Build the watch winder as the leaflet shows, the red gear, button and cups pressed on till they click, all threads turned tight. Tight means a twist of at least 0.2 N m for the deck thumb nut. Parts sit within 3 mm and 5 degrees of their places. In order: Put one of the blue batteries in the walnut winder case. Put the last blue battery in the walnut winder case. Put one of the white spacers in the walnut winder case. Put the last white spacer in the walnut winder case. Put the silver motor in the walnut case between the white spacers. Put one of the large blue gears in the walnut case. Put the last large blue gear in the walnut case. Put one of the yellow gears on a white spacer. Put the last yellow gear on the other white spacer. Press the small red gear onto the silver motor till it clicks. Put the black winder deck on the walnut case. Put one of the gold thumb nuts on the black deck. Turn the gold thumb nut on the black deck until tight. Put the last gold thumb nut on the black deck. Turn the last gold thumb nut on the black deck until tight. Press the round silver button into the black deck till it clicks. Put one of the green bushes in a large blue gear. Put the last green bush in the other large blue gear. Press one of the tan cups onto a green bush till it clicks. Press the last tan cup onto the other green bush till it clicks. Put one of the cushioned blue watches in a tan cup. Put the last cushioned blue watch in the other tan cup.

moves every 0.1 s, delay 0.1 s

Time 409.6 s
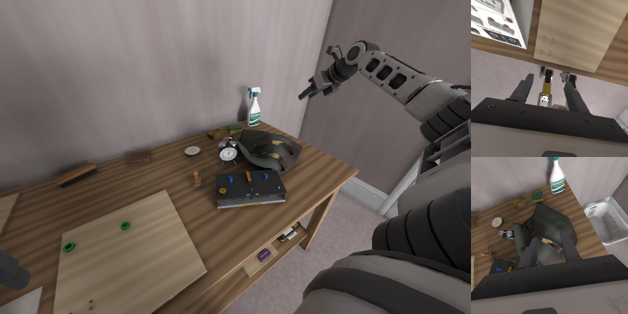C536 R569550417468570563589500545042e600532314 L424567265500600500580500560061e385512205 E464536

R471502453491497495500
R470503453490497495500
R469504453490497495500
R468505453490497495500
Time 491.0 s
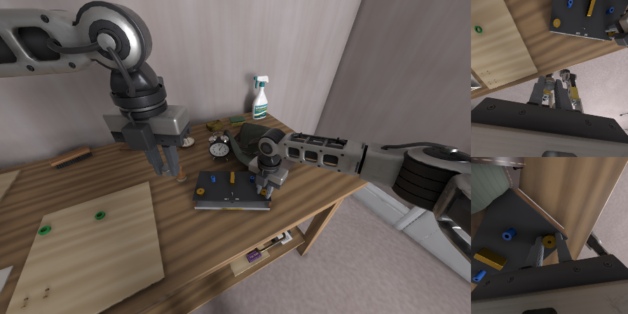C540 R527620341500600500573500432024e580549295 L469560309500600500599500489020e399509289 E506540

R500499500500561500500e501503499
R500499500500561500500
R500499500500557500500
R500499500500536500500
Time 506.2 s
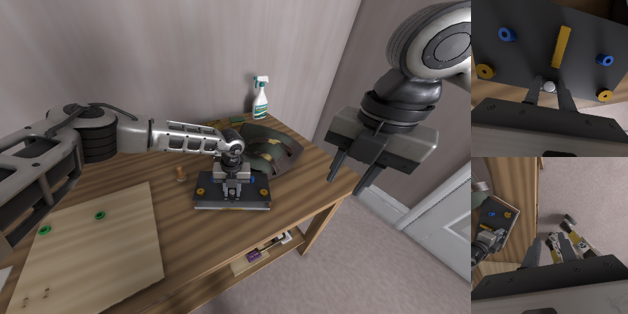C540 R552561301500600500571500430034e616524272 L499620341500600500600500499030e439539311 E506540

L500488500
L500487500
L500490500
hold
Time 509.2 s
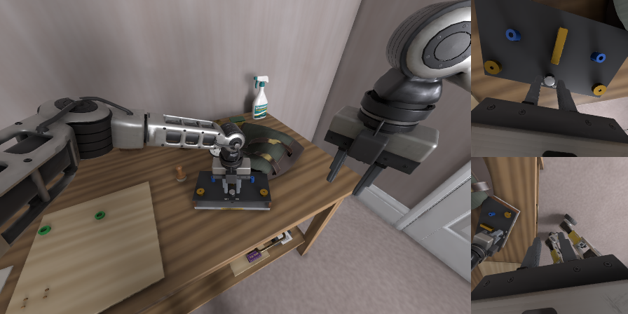C540 R552561301500600500571500430034e616524272 L499616341500600500600500499030e438537311 E506540

L500510500
L500506500
hold
hold
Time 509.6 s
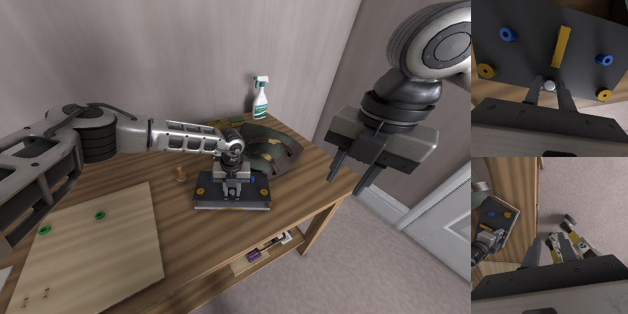C540 R552561301500600500571500430034e616524272 L499619341500600500600500499030e439539311 E506540

L500500500500500500470
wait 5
L500499500
hold
L500498500
hold
hold
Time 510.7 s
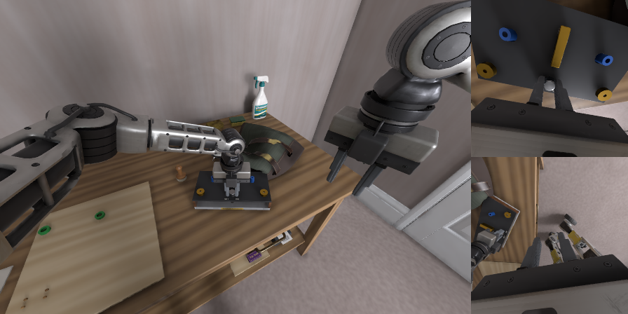C540 R552561301500600500571500430034e616524272 L499620341500600500600500499020e439539311 E506540

L500498500500500500510
hold
hold
hold
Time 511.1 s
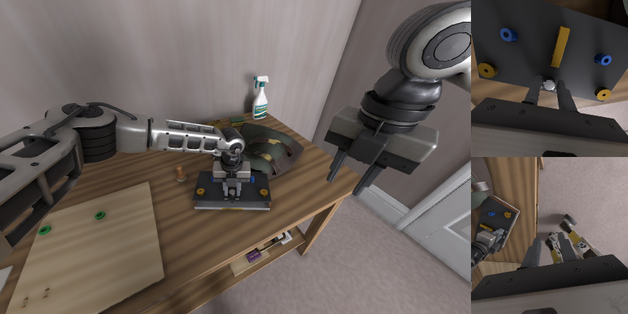C540 R552561301500600500571500430034e616524272 L499619341500600500600500499030e439538311 E506540

L500497500
L500489500
L493483499
L482481497500499500500
L468486496500498500503e468486495
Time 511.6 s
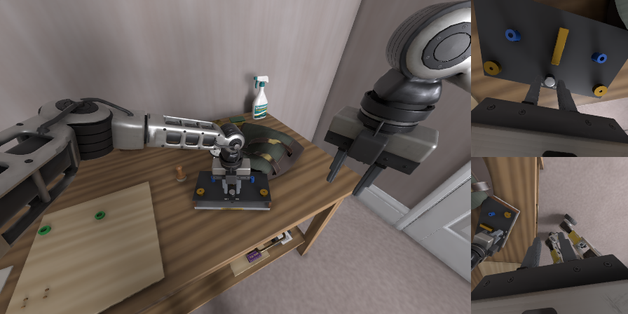C540 R552561301500600500571500430034e615524272 L498615341500600500600500499030e437536311 E506540

L456493495500497500500e461487490
L449499493500497500500
L447501493500497500500
L446500493500496500500
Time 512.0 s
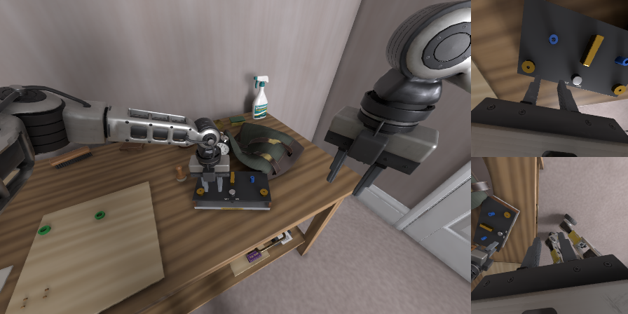C540 R552561301500600500571500430034e616524272 L481611339500600500600500503033e421531307 E506540

L446500493499496500500
L447501493499496500503
L447501493500497500500
L447500493500497500500
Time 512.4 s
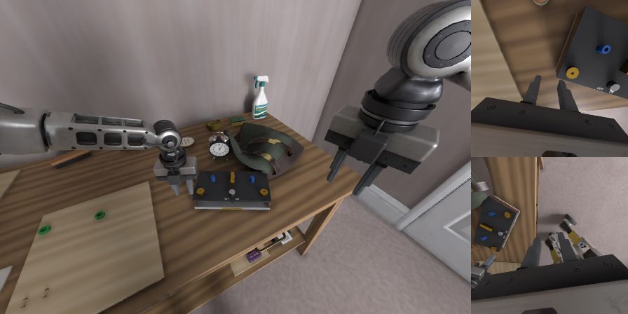C540 R552560301500600500571500430034e616524272 L458611336501600500600499509036e403530296 E506540

L447500493500496501500e470498470
L447501493500496501503e473497469
L447501493500497500500
L447500493499497500500
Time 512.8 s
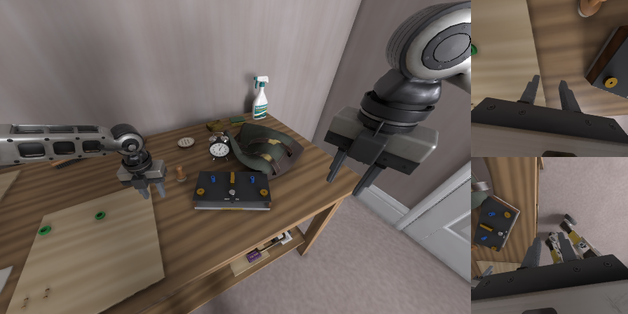C540 R552561301500600500571500430034e616524272 L435612333500600501599499514039e389530283 E506540

L447500494500496501500
L447500494500496501503
L447500493500496500500
L447501493500496500500
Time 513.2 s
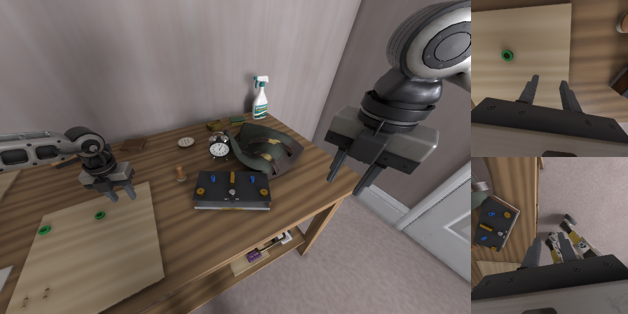C540 R552561301500600500571500430034e616524272 L412611330500600500598500519042e380532269 E506540

L447503493500496500500
L455513494500497501500
L468527496500498501500
L482531498
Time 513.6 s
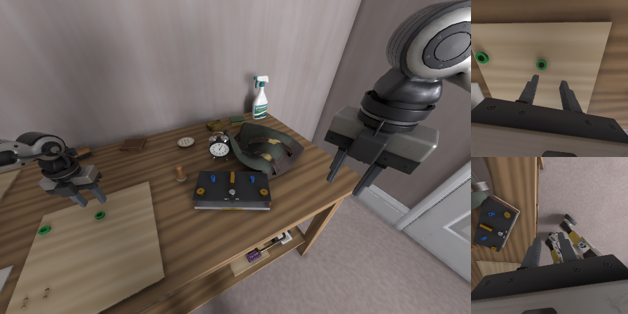C540 R552561301500600500571500430034e616524272 L390614327501600500597499524042e376534260 E506540

L493523500
L499513500
L500507500
L500504500
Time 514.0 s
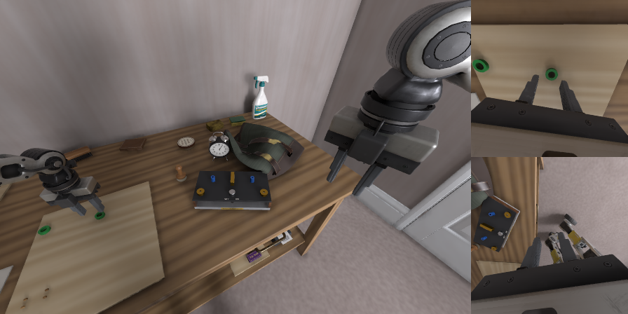C540 R552561301500600500571500430034e616524272 L385624326500600500597500525042e377535262 E506540

L501503501
hold
hold
hold
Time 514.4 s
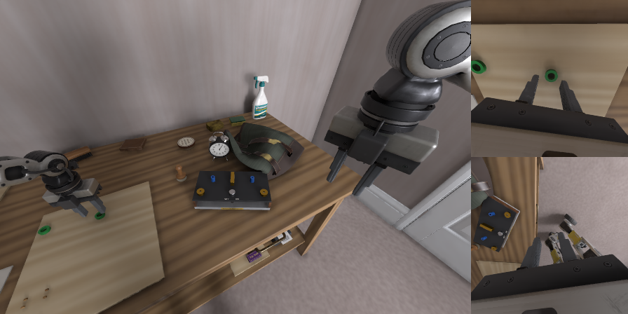C540 R552561301500600500571500430034e616524272 L386625326500600500597500525042e378536263 E506540

L501504502e501496505
L502508503e504499510
L502510504500501500500
L501512502
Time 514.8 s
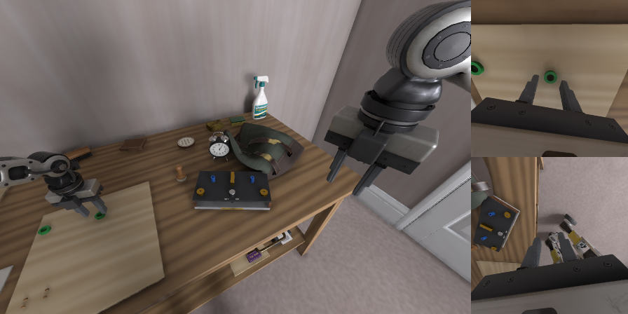C540 R552561301500600500571500430034e616524272 L386627327500600500597500525042e378535265 E506540

L500511501
L500509500
L500506500
L500502500
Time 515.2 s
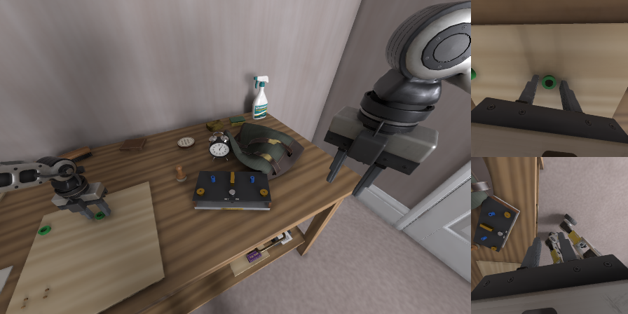C540 R552561301500600500571500430034e616524272 L386631328500600500597500524042e380537268 E506540

hold
L500500500500500500479
hold
hold
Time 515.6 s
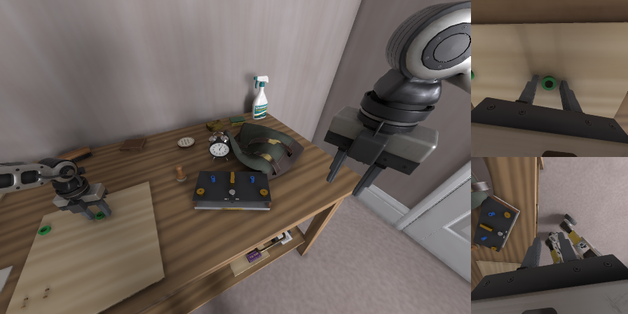C540 R552561301500600500571500430034e616524272 L386632328500600500597500524034e380537268 E506540

hold
hold
L500500500500500500493
L500500500500500500504
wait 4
L500492500
L503482501
L513471503
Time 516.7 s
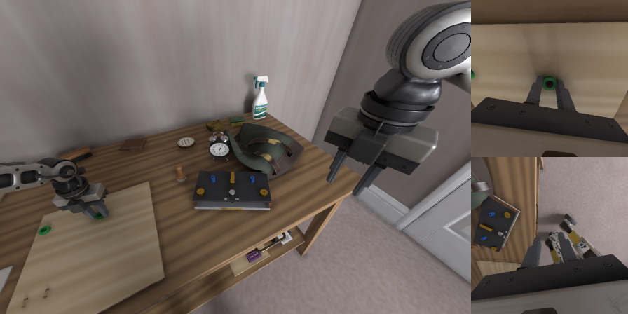C540 R552561301500600500571500430034e616524272 L386631327500600500597500524027e379536267 E506540

L525467505
L538473508
L547484511
L552492512e512495526
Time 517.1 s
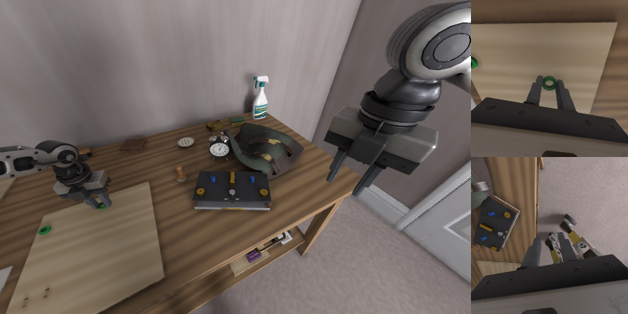C540 R552561301500600500571500430034e616524272 L396619330500600501597500524027e379534266 E506540

L554495512e517494528
L554496512e518496530
L553496512e521498531
L553496511e524497531
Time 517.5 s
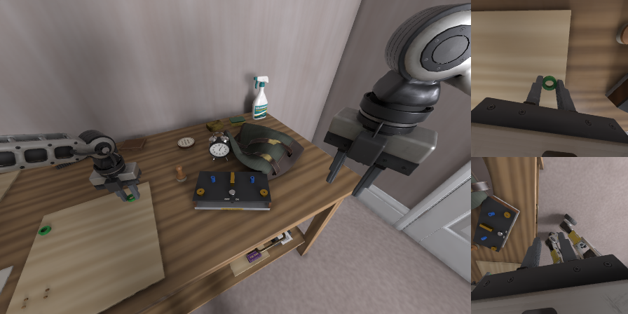C540 R552561301500600500571500430034e616524272 L419616335500600500597500524027e385532278 E506540

L553496511
L553496512
L553496512
L553496512
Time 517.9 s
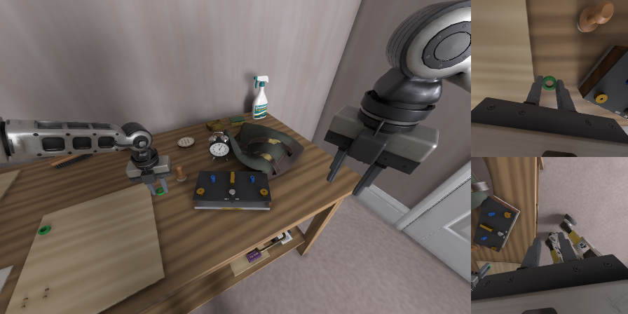C540 R552561301500600500571500430034e616524272 L442614340500600500597500524027e397531291 E506540

L553496512
L553496511e540499524
L553496512e543498522
L553495512
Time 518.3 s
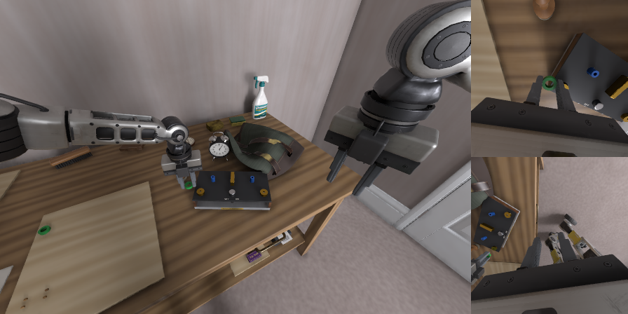C540 R552561301500600500571500430034e616524272 L465612345500600500597500524027e413531303 E506540

L553496511
L553496512
L553495512
L553496511
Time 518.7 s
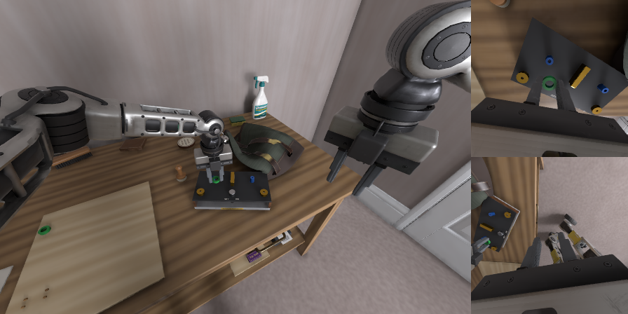C540 R552561301500600500571500430034e616524272 L488610350500600500597500524027e433532310 E506540

L552496512
L551498512
L547501511
L529506507
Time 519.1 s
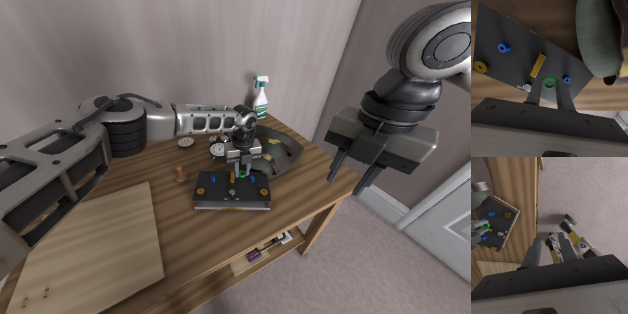C540 R552561301500600500571500430034e616524272 L510609355500600500597500524027e456536311 E506540

L510509503
L500509502
L499506501
hold
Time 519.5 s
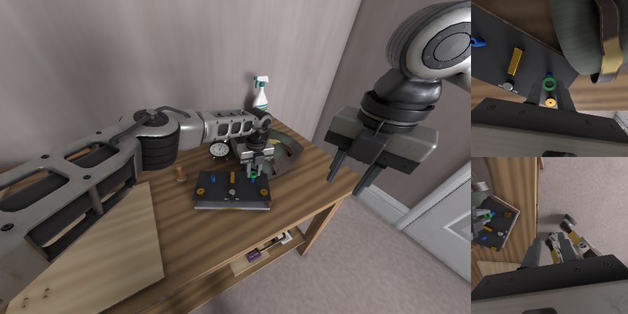C540 R552561301500600500571500430034e616524272 L518612357500600500597500524027e467540308 E506540

L499502500
hold
hold
hold
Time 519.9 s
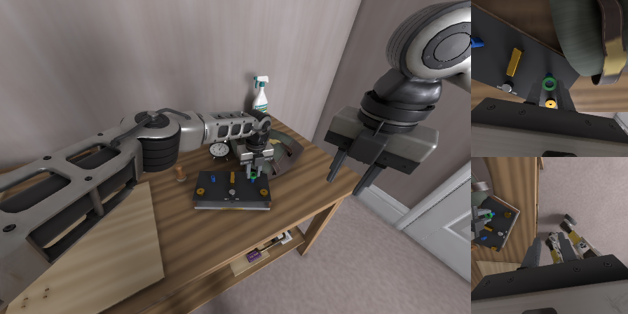C540 R552561301500600500571500430034e616524272 L518613357500600500597500524027e467541308 E506540

L499503500
L499507500
L499509501
L500508500
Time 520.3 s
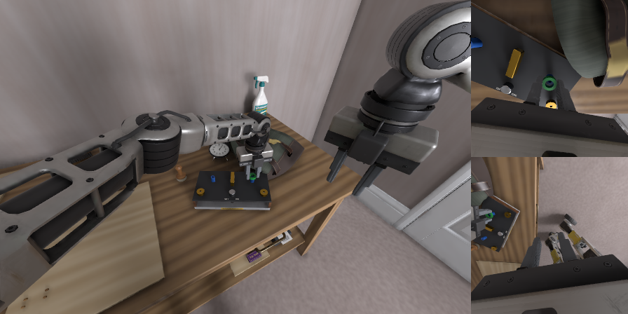C540 R552561301500600500571500430034e616524272 L518615357500600500597500524027e467542308 E506540

hold
hold
hold
L500504501
L500507501
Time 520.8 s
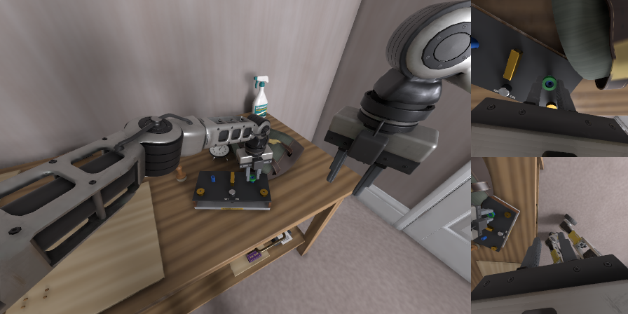C540 R552561301500600500571500430034e616524272 L518616357500600500597500524027e468543308 E506540

L501509500
L501508499500500500510
L500505499
hold
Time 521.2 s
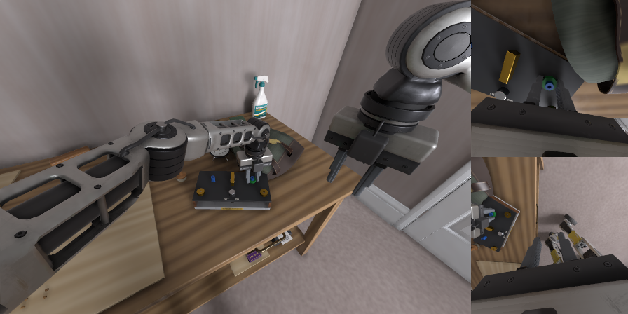C540 R552561301500600500571500430034e616524272 L518620357500600500597500524036e469545307 E506540

hold
L500500500
L500493500
L498484500
L490474498500498500500
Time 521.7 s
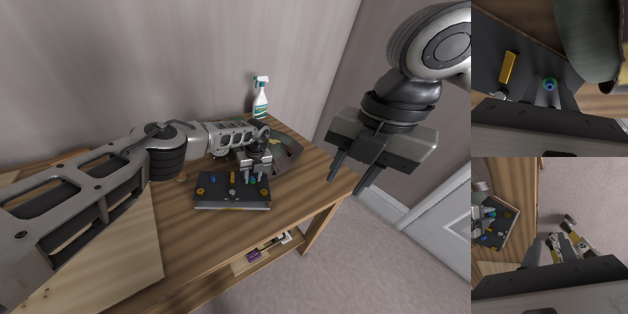C540 R552561301500600500571500430034e616524272 L518619357500600500597500524037e469545307 E506540

L480470495500495500500
L465478492500488501500
L453490488499481502500e447479506
L447498486499479502500
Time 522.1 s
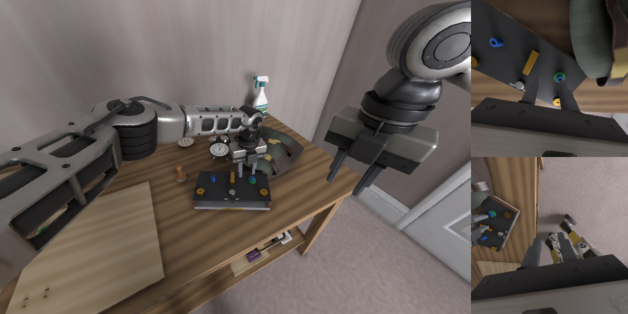C540 R552561301500600500571500430034e616524272 L509608355499600501595500533037e455536311 E506540

L446500486499480501500
L446501486499481501500
L447500486499481502500
L447500486499481502500
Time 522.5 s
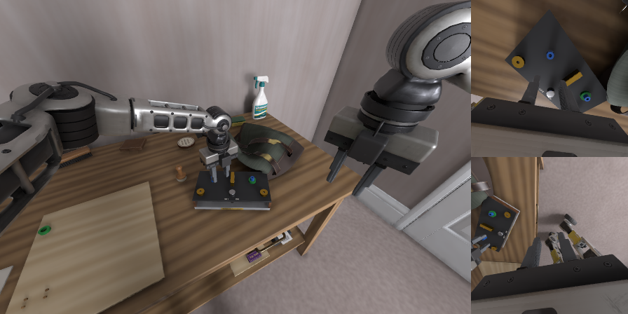C540 R552561301500600500571500430034e616524272 L486608349498600499580502559037e432530310 E506540

L447500486499481502503
L447500486499481502500
L447500486499481502500e462493479
L447500486499481502500
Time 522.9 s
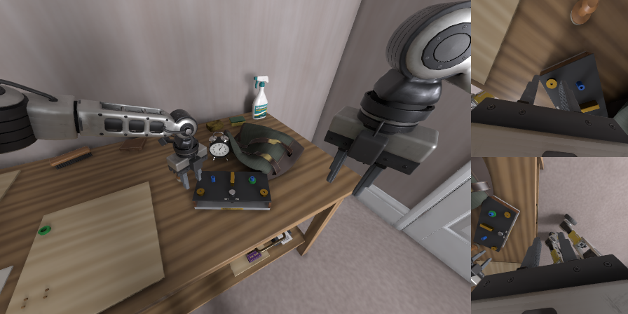C540 R552561301500600500571500430034e616524272 L463608343496600498560505580040e412528303 E506540

L447500486499481502500
L447501487499481502500
L447501487499481502500
L447500487500481502500
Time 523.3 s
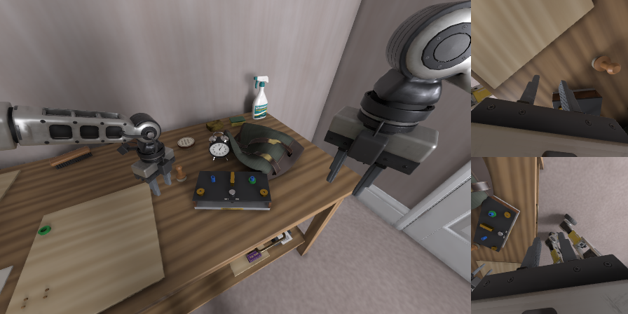C540 R552561301500600500571500430034e616524272 L440608337494600495535507593040e397527291 E506540

L447500486500481503500
L446500486500481503500
L447500486501481503500e480500469
L447500487501481503500e482506470
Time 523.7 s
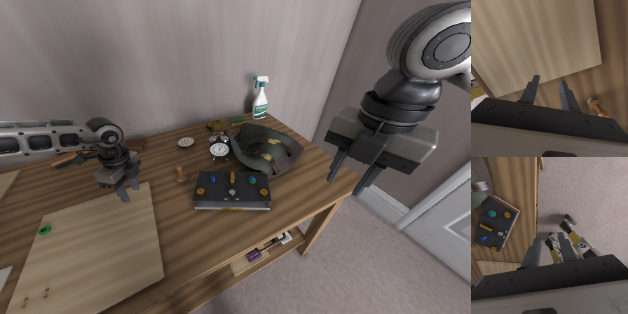C540 R552561301500600500571500430034e616524272 L417608331493600493507507599040e385528278 E506540

L447500487500481503503
L446500486500481504500
L447500486501482504500
L447500486501481503500
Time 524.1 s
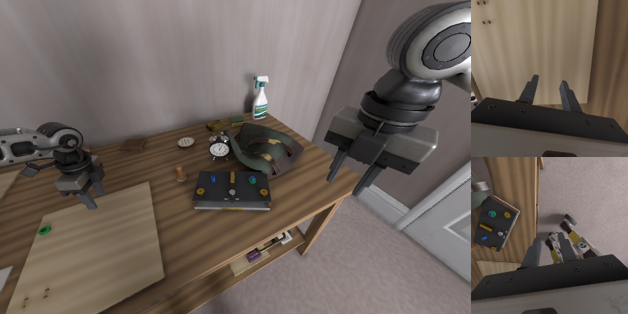C540 R552561301500600500571500430034e616524272 L394608325491599492478506597043e378531264 E506540

L447500486500481503500
L447500487500481503500
L447501487501481503500
L448504486501480504500
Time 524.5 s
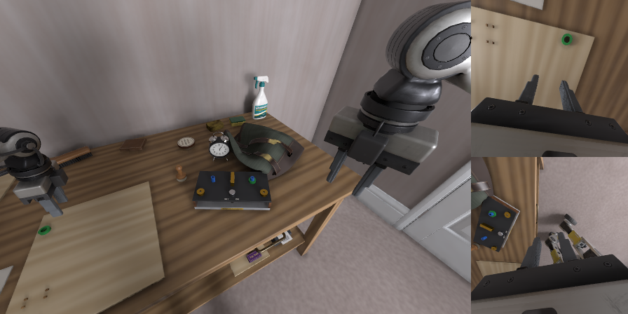C540 R552561301500600500571500430034e616524272 L371608319489599489451504587043e375533256 E506540

L451510487501480504500
L465525491500487502500
L481537496500496501500
L493533499
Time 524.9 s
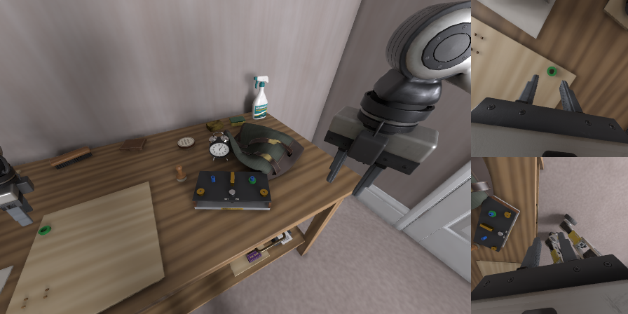C540 R552561301500600500571500430034e616524272 L352614314489599487430501571043e375534255 E506540

L498520500
L500510500
L501506500
hold
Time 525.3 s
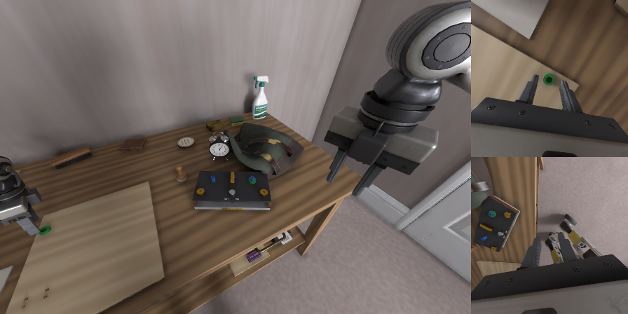C540 R552561301500600500571500430034e616524272 L349624313488598487430500571043e376536260 E506540

L501502500
L500501500
hold
hold
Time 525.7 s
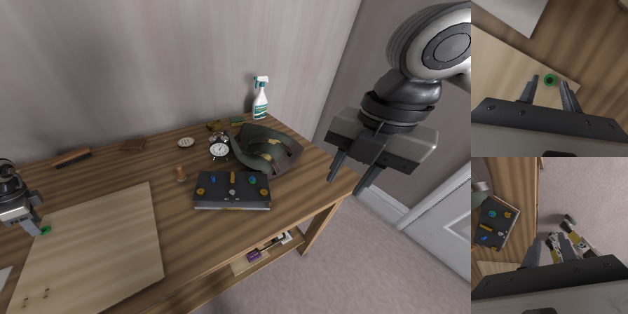C540 R552561301500600500571500430034e616524272 L350625313488598488430500572043e377536260 E506540

hold
L500504501
L499509501
L499512500
L499512500
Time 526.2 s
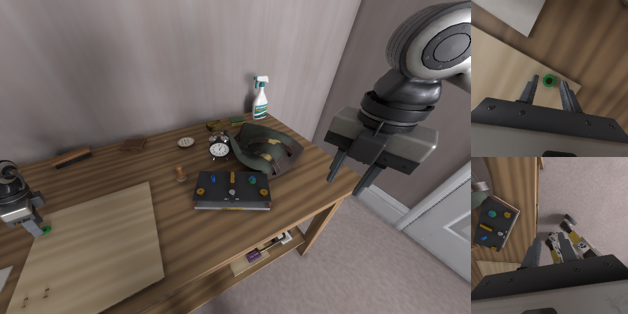C540 R552561301500600500571500430034e616524272 L349627313488598487430500572043e377536261 E506540

L499511500
L500509500
L500505500
hold
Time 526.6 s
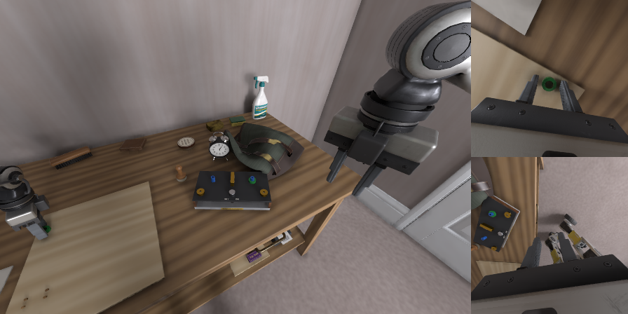C540 R552561301500600500571500430034e616524272 L349632314488598488430500572043e378538264 E506540

hold
L500500500500500500479
hold
hold
